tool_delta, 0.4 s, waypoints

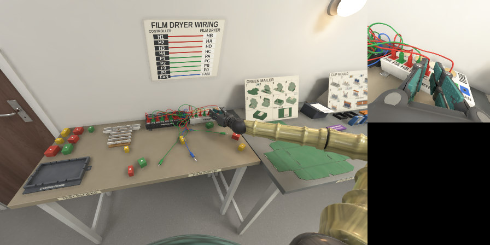R 196 524 771, -43 23 87, 90 0 44, 18. Base. Head -17 38. Camera 609, 0 62 79, 100 0 0

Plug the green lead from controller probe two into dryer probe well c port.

R530497431494483502500 B500500500
